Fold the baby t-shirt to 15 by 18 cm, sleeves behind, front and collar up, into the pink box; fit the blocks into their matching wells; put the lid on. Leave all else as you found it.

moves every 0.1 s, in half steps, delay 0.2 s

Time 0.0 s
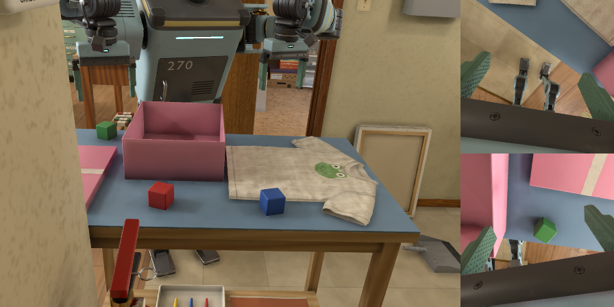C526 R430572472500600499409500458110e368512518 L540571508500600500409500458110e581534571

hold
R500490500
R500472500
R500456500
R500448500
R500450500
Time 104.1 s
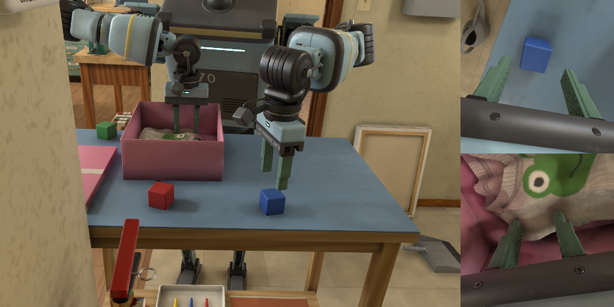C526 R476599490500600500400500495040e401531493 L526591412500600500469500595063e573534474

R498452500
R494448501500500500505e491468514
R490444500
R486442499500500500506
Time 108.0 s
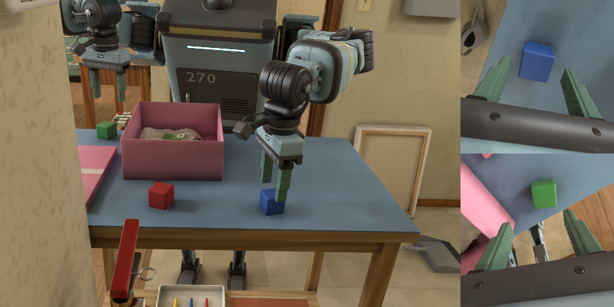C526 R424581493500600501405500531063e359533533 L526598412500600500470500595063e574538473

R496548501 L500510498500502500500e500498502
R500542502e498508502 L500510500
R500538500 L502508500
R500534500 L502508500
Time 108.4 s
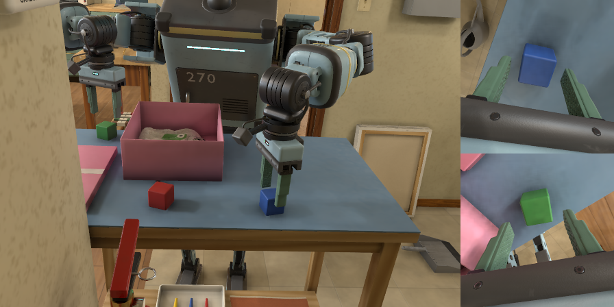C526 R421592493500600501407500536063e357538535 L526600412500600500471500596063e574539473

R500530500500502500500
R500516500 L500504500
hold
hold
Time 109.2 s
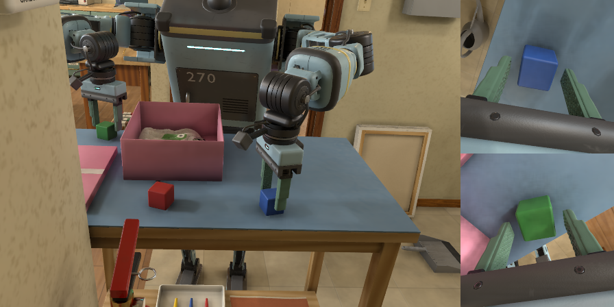C526 R421601493500600501407500537057e357541535 L527602412500600500471500596061e574539473

R500500500500500500481 L500500500500500500480
hold
hold
hold
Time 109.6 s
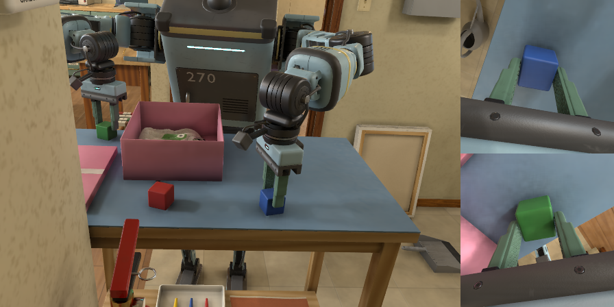C526 R421601493500600501407500537040e357541535 L527602412500600500471500596040e574539473

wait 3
Le502514498
Le506526499
L500500500e504528499
Le502530498
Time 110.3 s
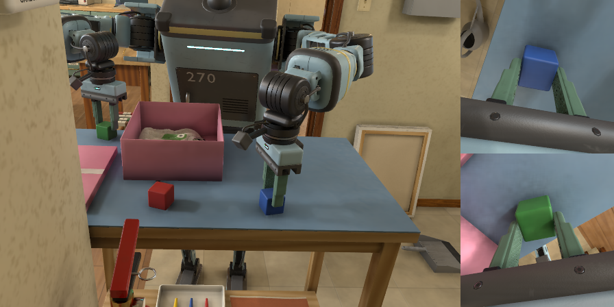C526 R421601493500600501407500537039e357541535 L527602412500600501471500596039e574540473

R500498500 L500496500
R500494500500498500500 L500482500
R500488500 L498466502500498500500
R500486500500498500500 L495460503500496500500
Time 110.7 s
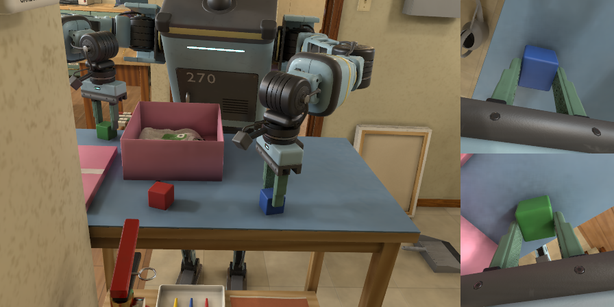C526 R421600493500600501407500537039e357541535 L527601412500600501471500596039e575546473

R500484500 L495458503
R500482500500498500500 L493458503500496500500
R500482500500496502500 L491460504500492500500
R500482500 L486458507500486500500
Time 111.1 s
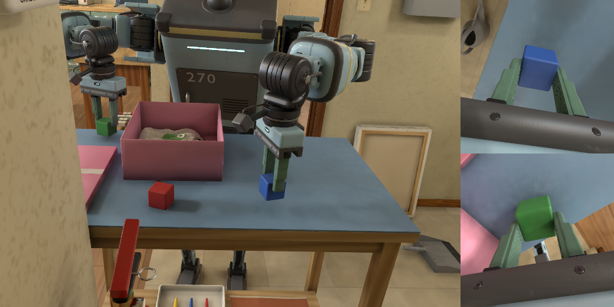C526 R421597493500600501406500535039e357540535 L526593413500600500469500595039e574542473

R500480500500496500500 L481456512500482500500
R500478500 L472452519500480500500
R500478500498496500500 L465452523500478500500
R500480500 L458454526500476500500
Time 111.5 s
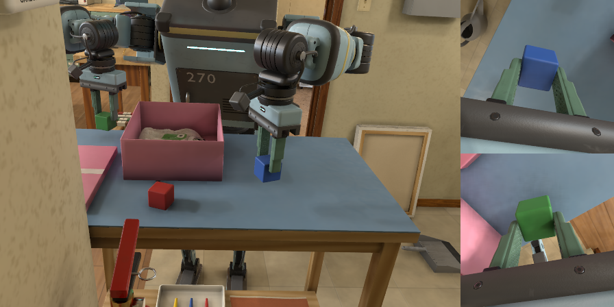C526 R421593493500600500406500533039e357538535 L522583415500600500458500591039e573538473

R500480500500496500500 L453460529500474500500
R500478500500496500500 L451470529500474500500
R500480500500494500500 L451480529500474500500
R500480500500492500500 L452490527500474500500
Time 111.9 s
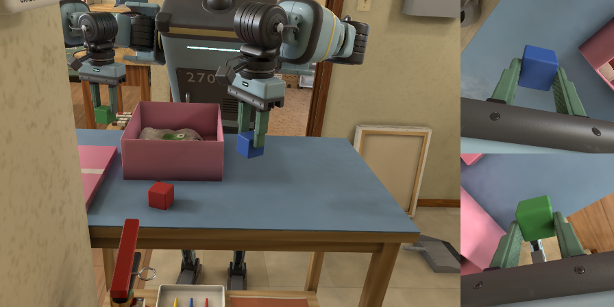C526 R421588493500600500405500530039e357537535 L513574421500600500442500581039e569533473

R500480500500490500500e502486502 L452498527500472500500
R500480500500490500500 L452500525500472500500
R500480500500490500500 L450500524500472500500e471490502
R500480498500490500500 L448500524500472500500
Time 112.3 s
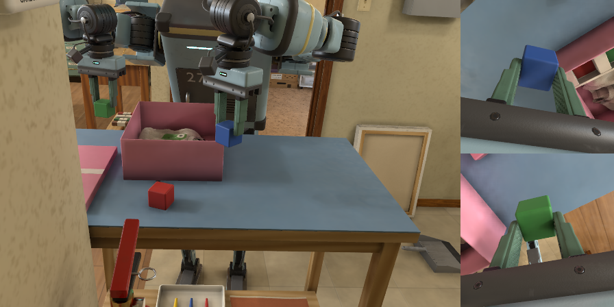C526 R421584493500600499403500524039e358535536 L502572427500600500426500568039e563531473

R500480498500490500500 L448500524500472502500
R500482500500492500500 L448500524500474502500
R500482500500492500500 L450498524500474500500
R500482498500490500500 L450498524500472500500
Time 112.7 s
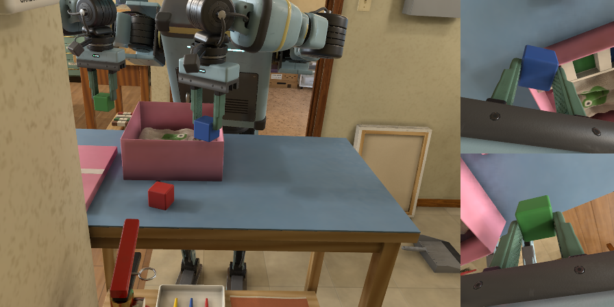C526 R421579493500600500401500517039e358533536 L491572432500600500414500550039e556530473

R500484498500490500500 L450500522500474500500
R502484498500492500500 L451500520500476500500
R500486498500492500500 L453500519500476500500e460494508
R500486500500492500500 L455500519500476502500e463490509
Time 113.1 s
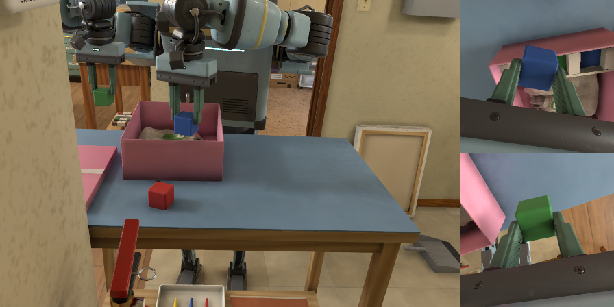C526 R422576493500600500400500510039e358532535 L480572437500600500405500532039e548530474

R500488500500492500500 L456500517500476502500
R502488500500492500500 L460500516500478500500
R502488498500492500500 L462496517500480500500
R500490498502492500500 L464504515500482500500
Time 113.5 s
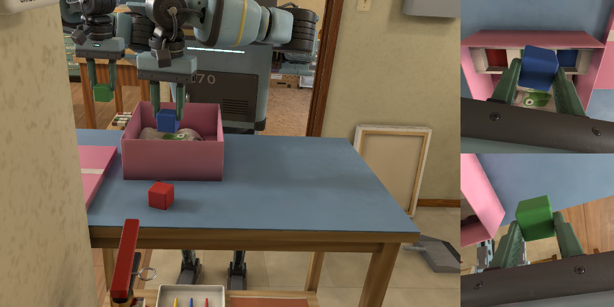C526 R422573492500600500400500504039e359531535 L470572441500600500401500514039e539529476

R500492498500494500500 L467508513500486500500
R500492498500494500500 L469518510500488500500
R500492500 L472526508500490500500
R502494498500496500500 L474528509500492500500
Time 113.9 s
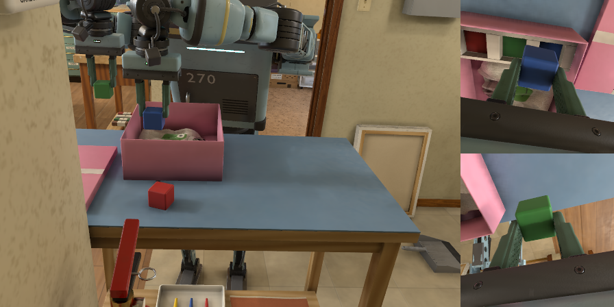C526 R422571492500600500400500498039e359530534 L462573444500600500400500502039e532529478

R502496498500496500500 L478524508500492500500
R500498500
hold
hold
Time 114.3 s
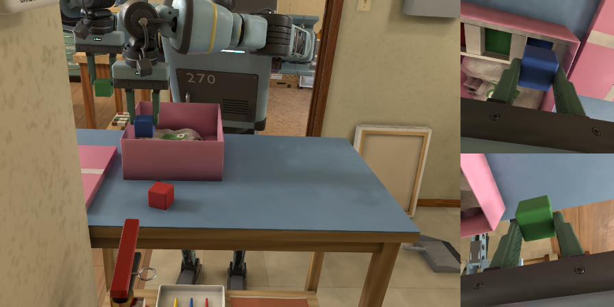C526 R422569492500600500400500495039e360530534 L457578446500600500400500496039e526532479

L500500500
L500502500
L500506500
L500510502
L498514502498498500500
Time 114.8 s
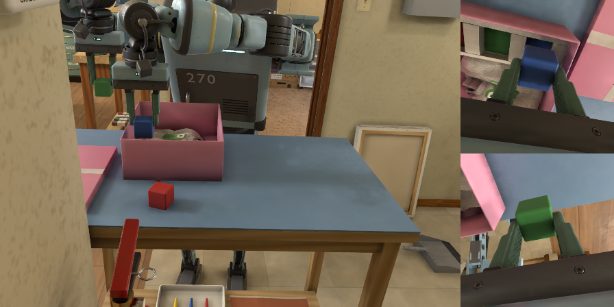C526 R422569492500600500400500495039e360530534 L457579446500600500400500495039e526532479

L498518500
L500518500
L502518500
L500514500
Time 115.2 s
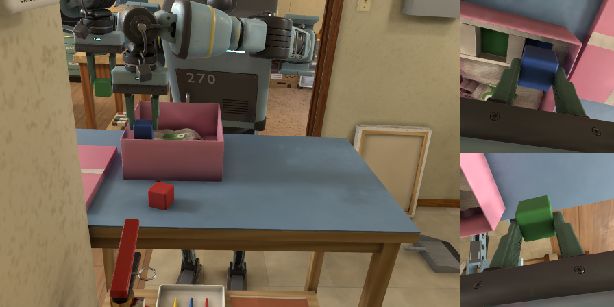C526 R422569492500600500400500495039e360530534 L456582446500600499400500494039e526534479

L500510500
hold
L500502500
hold
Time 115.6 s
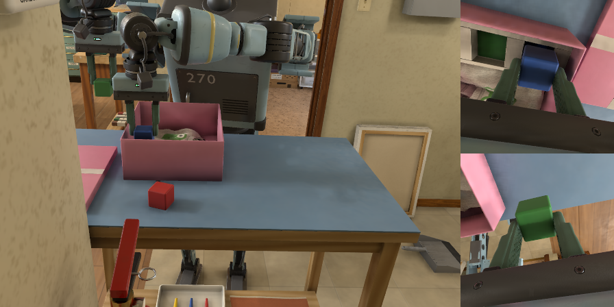C526 R422569492500600500400500495039e360530534 L457585446500600499400500494039e527536478

hold
L500506500
L500512500
L500516500e502500498
L500514500
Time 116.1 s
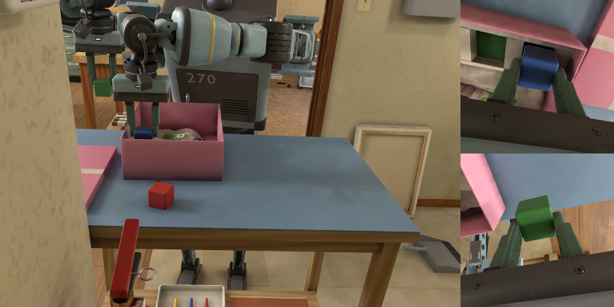C526 R422569492500600500400500495039e360530534 L457586446500600499400500494039e527536478

L500508500
hold
hold
hold
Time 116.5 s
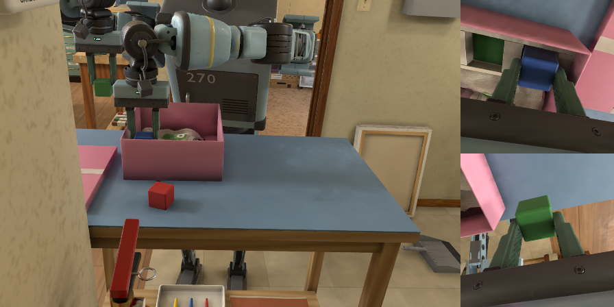C526 R422569492500600500400500495039e360530534 L457588446500600500400500494039e527537478

L500502500
hold
hold
L500500500
hold
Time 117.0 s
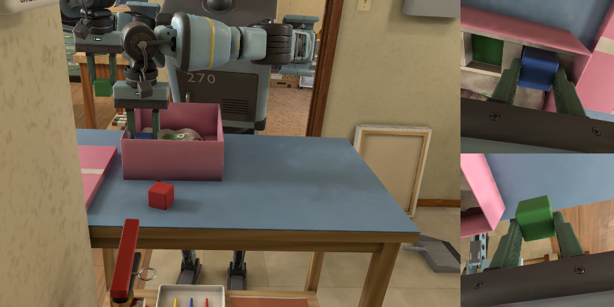C526 R422569492500600500400500495039e360530534 L457589446500600499400500494039e527537478

hold
L500502500
L500504500
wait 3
L500502500500500500510
L500496500500500500507
L500480500
L500462500
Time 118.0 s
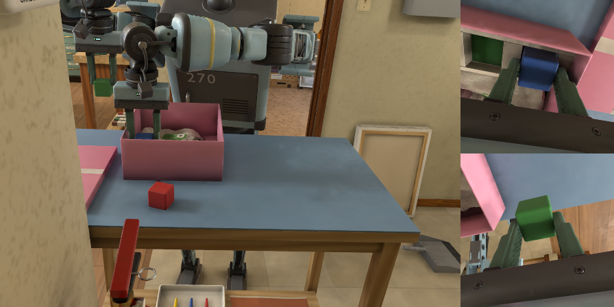C526 R422569492500600500400500495039e360530534 L457589446500600500400500494048e527537478

L502460502500504500500
L504464503500508500506
L505468503500514500500
L509472506500520500506
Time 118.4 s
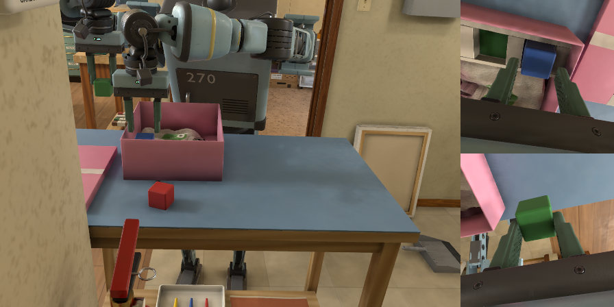C526 R422569492500600500400500495039e360530534 L457582447500600500400500496048e527534479

L514476511500522500500
L519476514500524500506
L523478517500528498500
L525480519500530498506e532484494
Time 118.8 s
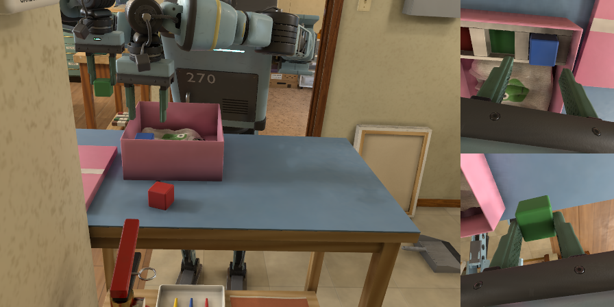C526 R422569492500600500400500495039e360530534 L459576448499600499401499511063e530531478

L526484522500530500500e536482493
L528484520500530500504e539492492
L528486520502530500500e534492493
L528486520502532500503e534490495
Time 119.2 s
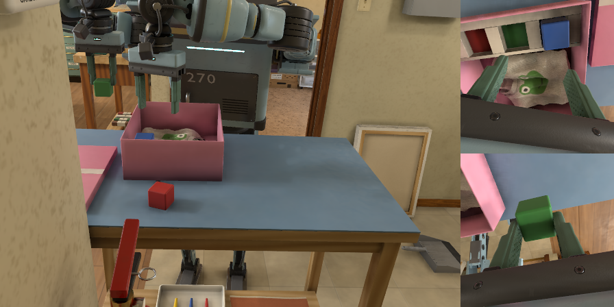C526 R422569492500600500400500495039e360530534 L464572452500600499405500531070e537528477

L530486523500532498500e532496494
R500498500 L530484523500532498504e532500494
L530486523500534500500e534498495
L530490523500534500503e533496497
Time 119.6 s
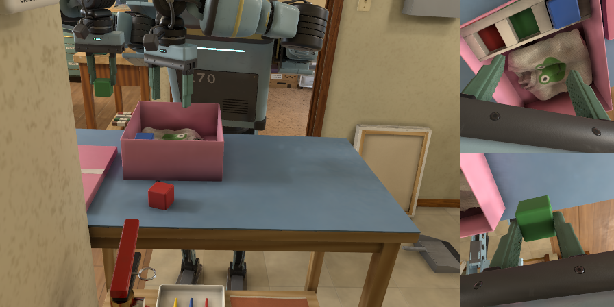C526 R422569492500600500400500495039e360530534 L471568457500600499417500555081e545526475

L530488521500532500500
L532488523500532498504
L532488523502532498500
L530492523502530500503
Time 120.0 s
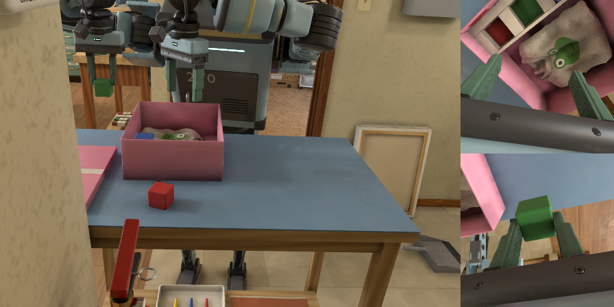C526 R422569492500600500400500495039e360530534 L478565462500600499433500574088e552526475

L530492521500530500500
L530492521500528498503e532486505
L528494520500526498500e531482507
L528496520500526500500
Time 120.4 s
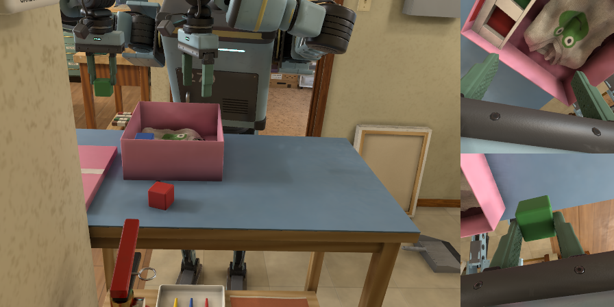C526 R422569492500600500400500495039e360530534 L485563467500600499453500588094e559526474

L527496520500526500500
L525496517502522500504
L523498515502520500500e525492505
L523500515500520498500e527480510
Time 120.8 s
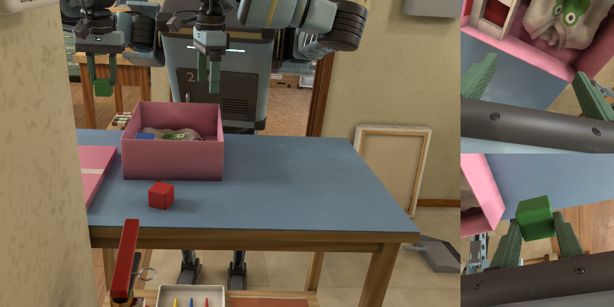C526 R422569492500600500400500495039e360530534 L490563471500600499469501595094e566524475

L521498515500516500500e523484509
L518500512500514500500
L509500506
L502500502500502500503
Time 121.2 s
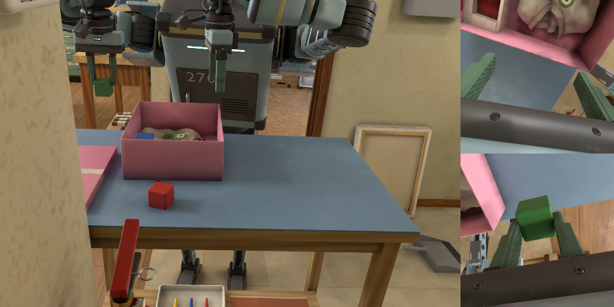C526 R422569492500600500400500495039e360530534 L496562475500600500484500599098e572522477

hold
hold
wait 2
R508500491 L508500502
R516500481 L518502504
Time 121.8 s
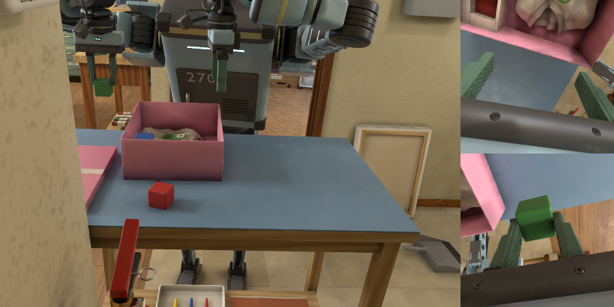C526 R422569492500600500400500495039e360530534 L497562475500600499486500599101e573522477

R521498476 L526502503
R524498474 L527502506
R527498471 L527502506
R529500469e525484466 L529502506
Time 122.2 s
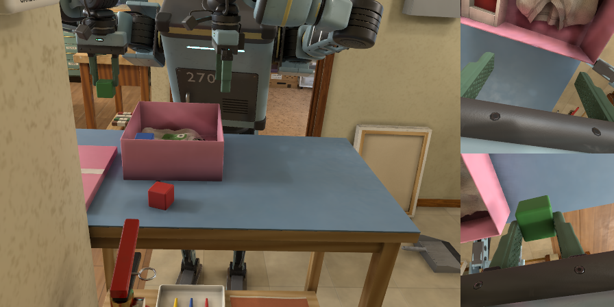C526 R425569489500600500400500495039e362529530 L500562476500600499486501599101e576523477

R533500468498498500500 L534502505
R536498467 L537502508
R536500463 L539502508
R539500461 L539502508
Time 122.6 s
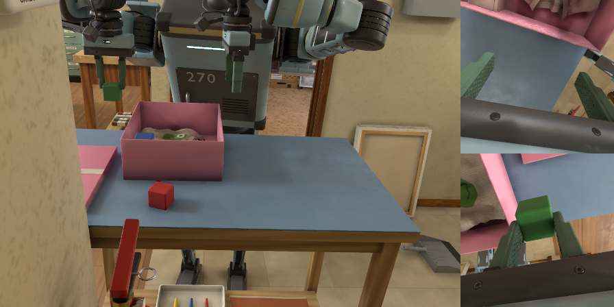C526 R431569482500600500400500495039e367526522 L506563477500600499486501599101e583524479

R541500461 L541502509
R543498462 L543504509502502498500
R545500460 L543504509e541502519
R547500461 L543502509
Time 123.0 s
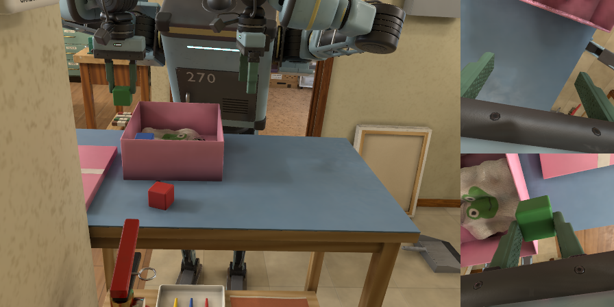C526 R440569474500600500400500494039e375524513 L515563479500600499486501599101e591525481

R551502462 L545502509
R553502460e552490464 L545504509
R553502460e556492465 L543502507
R553500462e554496468 L541502509
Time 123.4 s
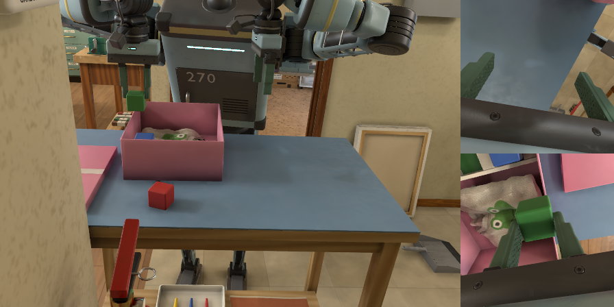C526 R449569466500600500400500494039e385523505 L524564480500600500487500599101e600527486

R550504465e551498472 L541502509
R545504469 L541502509
R539504471 L539504508
R534504472 L535504507
